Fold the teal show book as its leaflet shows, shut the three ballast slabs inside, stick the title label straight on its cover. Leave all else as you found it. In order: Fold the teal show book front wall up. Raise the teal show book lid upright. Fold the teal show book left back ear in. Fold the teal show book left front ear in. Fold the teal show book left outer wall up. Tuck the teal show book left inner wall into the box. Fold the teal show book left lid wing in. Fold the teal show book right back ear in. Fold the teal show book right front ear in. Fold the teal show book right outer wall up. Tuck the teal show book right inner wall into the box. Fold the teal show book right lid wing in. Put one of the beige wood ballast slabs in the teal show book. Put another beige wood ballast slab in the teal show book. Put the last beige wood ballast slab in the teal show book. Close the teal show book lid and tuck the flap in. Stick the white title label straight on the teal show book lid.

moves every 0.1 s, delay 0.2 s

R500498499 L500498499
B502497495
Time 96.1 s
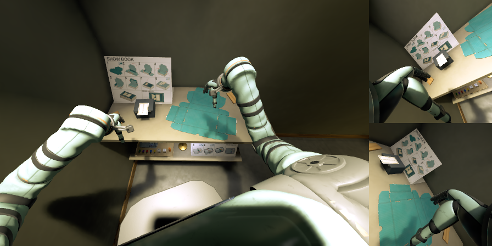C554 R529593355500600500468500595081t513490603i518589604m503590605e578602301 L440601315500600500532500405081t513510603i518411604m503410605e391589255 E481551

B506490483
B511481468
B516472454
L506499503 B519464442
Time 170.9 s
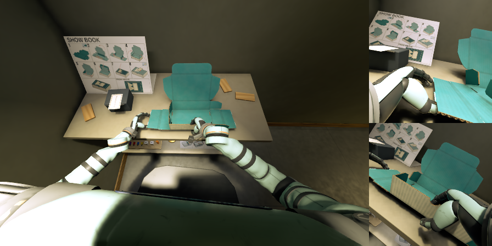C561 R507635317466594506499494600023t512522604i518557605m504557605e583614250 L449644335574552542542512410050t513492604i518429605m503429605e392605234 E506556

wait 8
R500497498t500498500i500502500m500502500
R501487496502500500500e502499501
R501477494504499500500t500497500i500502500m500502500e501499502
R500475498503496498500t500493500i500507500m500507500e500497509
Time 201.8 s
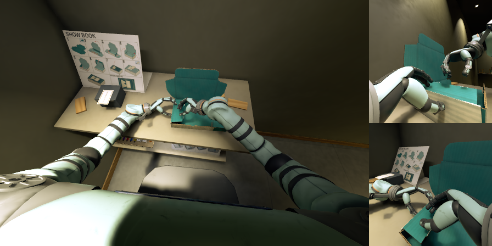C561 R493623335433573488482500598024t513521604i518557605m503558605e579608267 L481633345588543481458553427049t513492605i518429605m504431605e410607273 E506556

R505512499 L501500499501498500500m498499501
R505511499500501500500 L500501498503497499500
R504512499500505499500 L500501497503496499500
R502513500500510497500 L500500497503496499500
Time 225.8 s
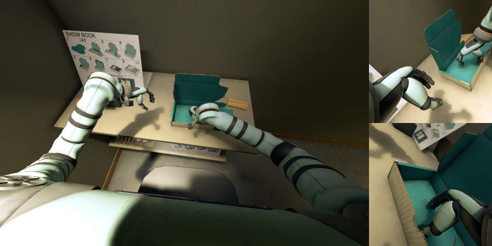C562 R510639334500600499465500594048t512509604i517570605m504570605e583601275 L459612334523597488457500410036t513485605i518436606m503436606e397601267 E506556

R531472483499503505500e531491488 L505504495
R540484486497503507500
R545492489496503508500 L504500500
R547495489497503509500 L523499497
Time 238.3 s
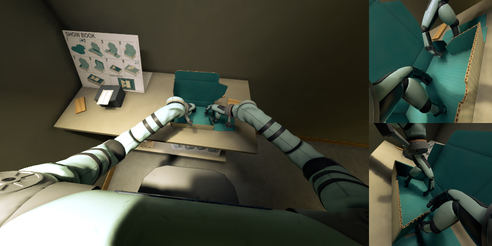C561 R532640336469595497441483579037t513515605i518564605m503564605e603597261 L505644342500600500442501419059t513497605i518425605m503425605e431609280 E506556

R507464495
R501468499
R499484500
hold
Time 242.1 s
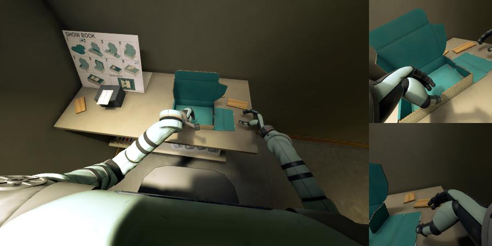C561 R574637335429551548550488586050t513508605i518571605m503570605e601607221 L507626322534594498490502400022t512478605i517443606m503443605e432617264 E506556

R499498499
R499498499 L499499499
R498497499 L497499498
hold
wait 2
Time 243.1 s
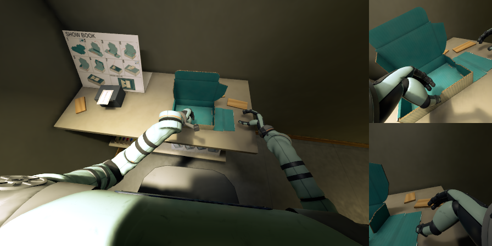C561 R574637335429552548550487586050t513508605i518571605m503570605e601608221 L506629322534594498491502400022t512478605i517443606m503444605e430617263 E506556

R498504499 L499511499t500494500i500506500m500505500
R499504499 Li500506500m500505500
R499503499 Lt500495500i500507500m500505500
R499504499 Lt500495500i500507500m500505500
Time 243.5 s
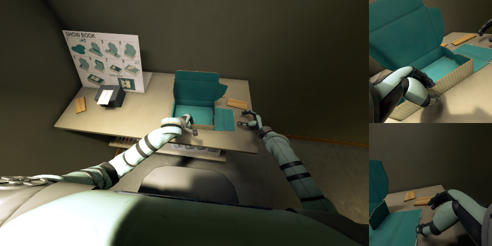C561 R574639334429552548550487586050t513508605i518571605m503570605e602608222 L506638322534594498490502400015t513474605i517447606m503447605e427617261 E506556

R499504499 Lt500495500i500507500m500505500
R499503499 Lt500495500i500502499m500505500
R498503498 Lt500494500m500506500
R498503498 Lt500494498i500506498m500501499
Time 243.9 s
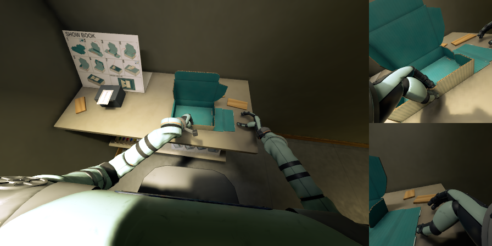C561 R574642334429552548550487586050t513508605i518571605m503570605e602607222 L506638322534594498490502400003t513469605i517454606m503453605e427617261 E506556

R499502499 Lt501488495i499511497m500503498
L499498500t502484492i499514495m501505496
L500492503496500500500
L500484505493500500500t502483493i499513494m500506497
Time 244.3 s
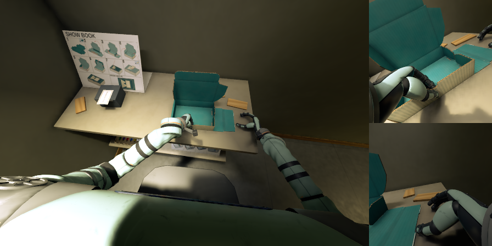C561 R573644334429552548550487586050t513508605i518571605m503570605e603607223 L506638322534594498490502400000t513467605i518455606m503454606e427617261 E506556

L500481506492500501500i499512495m500505498e511496516
L500482507491501501500e508492523
L501482508491500501500e506490527
R498498500 L500483508492500501500e507491523
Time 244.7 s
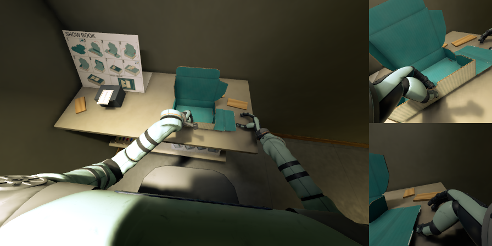C561 R573644334429552548550487586050t513508605i518571605m503570605e603607223 L506633324533594490491493401000t512467604i517457606m503456605e431616266 E506556

R492499500 L500489505
R486499500 L500496501498500500500
R483499500 L499498499
R483499500 L498499498501500500500
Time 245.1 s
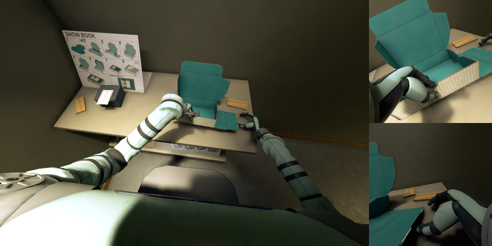C562 R572644334429552548550488586050t513508605i518571605m503570605e601608222 L506627327532592480490482402000t513467604i520457606m504455605e433613274 E506556

R489499500 L498504496504500500500
L499509493506500499500
L500512491507500499500e493507483
R499498500 L499512491507500499500e493506482
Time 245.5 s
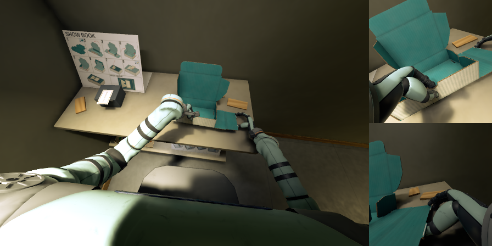C561 R566644335429552549550487586051t512508605i518571605m503572605e594612222 L506628326532593481491483402000t513467604i520457606m504456605e433613273 E506556

Ri498499500 L499513492507500499500
L499513493507500499500t503482493i496513494
Rt505499500i497498500 L499509496
R500501500t506499500i496497500
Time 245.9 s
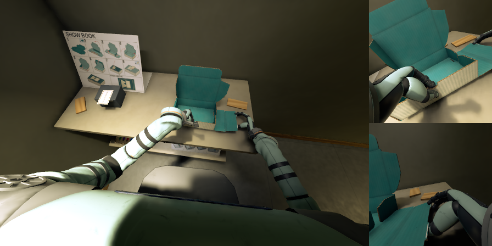C561 R566644335429551549550486586050t509508605i521572605m503571605e594612222 L506634324533594491491494401000t513467604i520457606m504456605e429616267 E506556

R500501500497501500500t507499500i495497500
Rt508499500i494497500
Rt509499500i494496500
Rt510499500i493496500 Lt501486495i496511495m500504498
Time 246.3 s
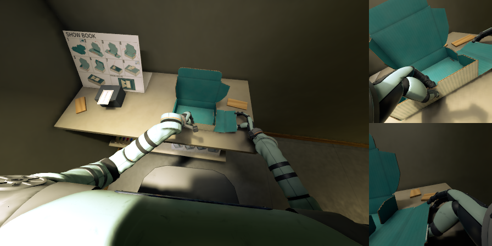C561 R566644335429550550549485586051t508508604i522572605m503571605e595612223 L506636323534594495491498400000t514467605i521458606m504456605e428616265 E506556

Rt511499501 Lt500495499i498503499m500501500
Ri492496500 Lt500501500i500499500m500499500
Rt512499501 Lt500501500i501499500m500498500
Rt512500500i492496499 Lt500502500i501498500m500498500
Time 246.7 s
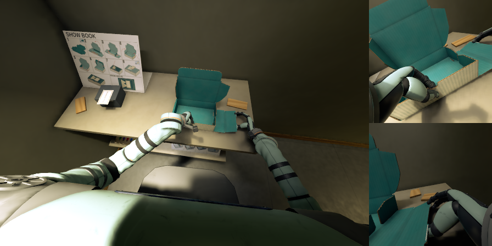C561 R566644335429550550549485586050t509508604i522572606m503571605e595612223 L506635323534594494491498400000t514468605i519457606m504455605e428616265 E506556

Ri494497499 Lt500503500m500498500
Lt500506499i501493499m500494500
R500500500 Lt500510499i501486499m500487500
Rt507502500 Lt499509500i500486500m500487501
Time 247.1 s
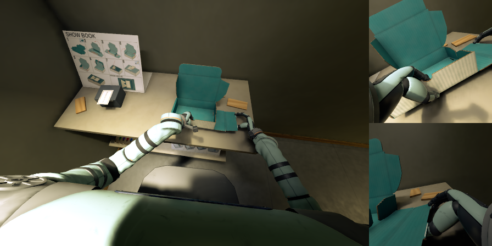C561 R566644335429551549549486586051t514506604i517570605m503570605e595612222 L506636323534594494491498400004t514470605i521454606m504454604e428616265 E506556

Rm501501500 Li498492500m500483502
Rt505503501i496498500 Li497498500m500486502
Li497500500m499488502
hold
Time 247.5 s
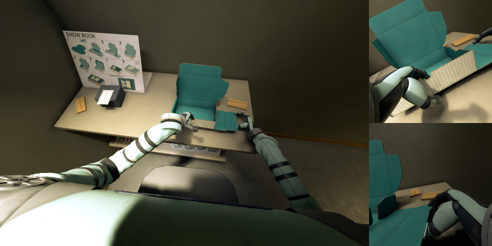C561 R566644335429551549549486586051t515507604i516570605m503570605e595612223 L506636323534594495490498400025t513479605i520441605m504442604e428616265 E506556

Rt504503500i497498499 Lm499496502
Lm499498502
Rt500504500i500498500m500499500 Lm499499502
Rt499508500i501495500m500497500 Lm499500502
Lm500501502
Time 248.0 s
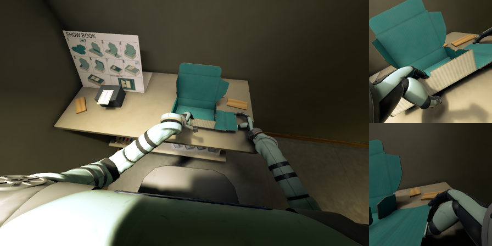C561 R566644335429551549549486586050t515508605i516570605m503571605e595612223 L506636323534594495490498400029t513480605i518441606m503435605e428616265 E506556

Rt500505500i500496500m500499500 L499500499500500500500m500502501
Rt501501500i500497500 L499499499m500503501
Rt501499500i499498500m500501500 L499497499t500503500i500497500m500501500
Rt502498500m500501500 L499488498501500500500t500507500i500493500m500496499
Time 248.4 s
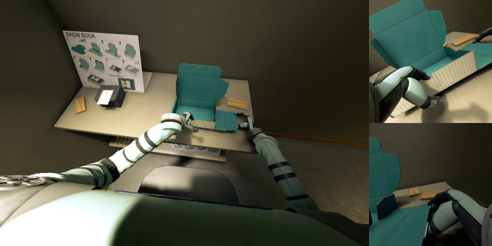C561 R566644335429551549550487586044t511513605i518570605m503568605e594612222 L506636323534594495490498400029t513480605i518441606m503436607e427616265 E506556

Ri499499500 L499478497502500500500i500494500
Rt501498500m500501500 L499473497503500500500m500497499
L499474497m500500499
L500483498501500500500
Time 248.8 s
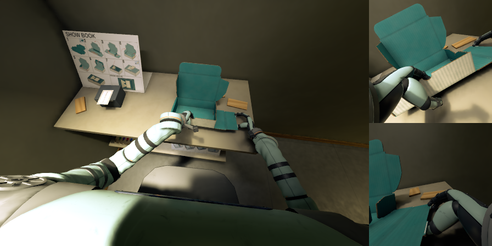C561 R566644335430552549550487586046t512511605i518569605m503569605e593613222 L506631322534594496490499400038t513485605i518436606m503434606e429616265 E506556

Rt500499500
hold
Ri500501500
R499498499m500501500 L499499499
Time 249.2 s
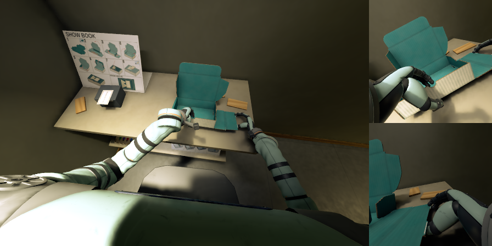C561 R566644335430552549550487586047t512510604i518569605m503570605e593613222 L506624322534594498490501400040t513487605i518435606m503434605e431617265 E506556

R499498495500502500500
R498498492500503500500
R498499491500504500500
R499499490500504500500t500499500
R500499491
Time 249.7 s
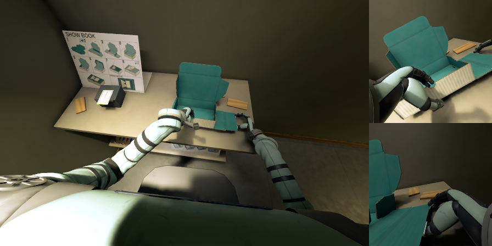C561 R566644333431552550552488584048t512510604i518570605m503570605e590614219 L506624322534594498490501400040t513487605i518435606m503434605e431617265 E506556

R501498494500502499500
R502499496
R502499496
hold
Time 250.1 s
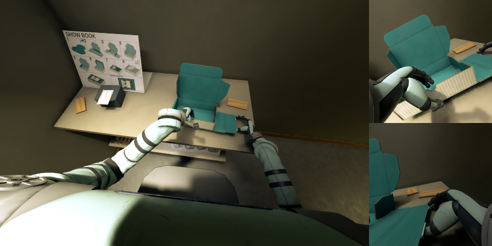C561 R566644330433552553556487582049t512509604i518570605m503570605e585616215 L506624322534594498490501400040t513487605i518435606m503434605e431617265 E506556

R500498499
hold
hold
hold
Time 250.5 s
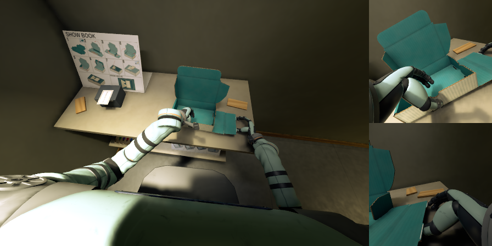C561 R567644329434552553556487582049t512509604i518570605m503570605e585615214 L506624322534594498490501400040t513487605i518435606m503434605e431617265 E506556

hold
L501498504502506503500t500505500i500495500m500495500
L502498509503513506500t500510500i500490500m500490500
L502498511503515507500e491488527
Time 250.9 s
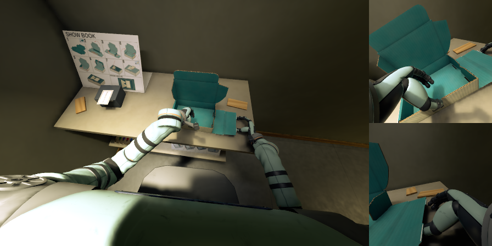C561 R567644329434552553556487582049t512509604i518570605m503570605e585615214 L506625322534594498490501400040t513487605i518435606m503434605e431617265 E506556

L502498512503515507500
L501497511503515508500
L502497510503515508500
L502498510503515507500
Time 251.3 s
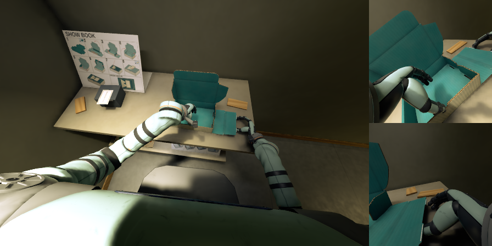C561 R567644329434552553556487582049t512509604i518570605m503570605e585615214 L507624327523597496469504405058t512496605i518425606m503425605e428612275 E506556

L502498510503514507500
L502498510503514508500
L502500510503514507500
L501508508502512505500
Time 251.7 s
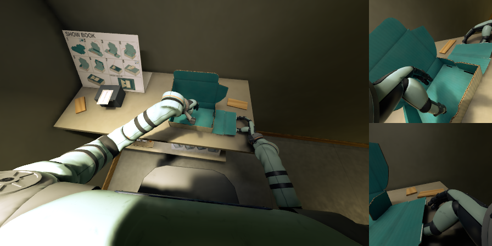C561 R567644329434552553556487582049t512509604i518570605m503570605e585615214 L508624332510599497448503414060t512497605i518425606m503424605e427606285 E506556

L500518505502508504500
L500525502501504502500
L500526500
L500522499
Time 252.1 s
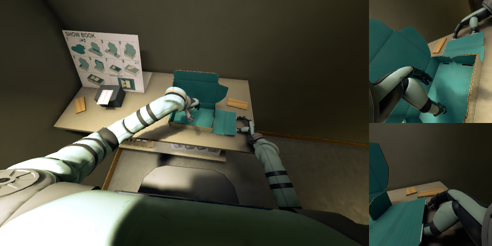C562 R567644329434552553556487582049t512509604i518570605m503570605e585615214 L508629335500600500434500425060t512497605i518425606m503424605e427602289 E506556

L499517499
L499513499
L499512499
L499511499
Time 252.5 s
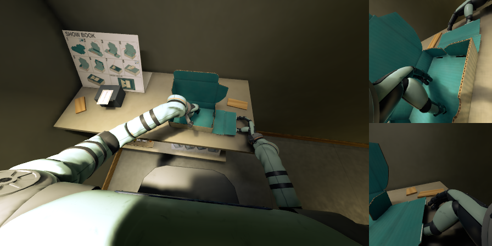C561 R567644329434552553556487582049t512509604i518570605m503570605e585615214 L508639336500600500433500426060t512497605i518425606m503424605e427605286 E506556

L499510499
Rt501499500 L500510499
L499511499
L499512499
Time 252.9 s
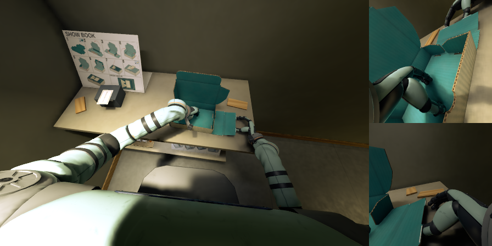C561 R567644329434552553556487582049t512509604i518570605m503570605e585615214 L508644336500600500433500426060t512497605i518425606m503424605e427606285 E506556

Lm501499501
Li500499500
Rt501499500 Lt501499500
R499499500
